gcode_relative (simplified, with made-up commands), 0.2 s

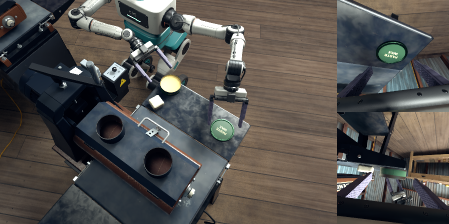R 337 322 870, 20 93 -31, -98 21 0, 128. L 404 735 897, 53 31 -79, -50 86 0, 128. Camera 919 786 1914, -36 -26 -90, -58 81 0

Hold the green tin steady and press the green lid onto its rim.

T1 G91 G1 X0.8 Y4.7 Z-2.0
T2 G91 G1 X0.6 Y0.5 Z-4.5
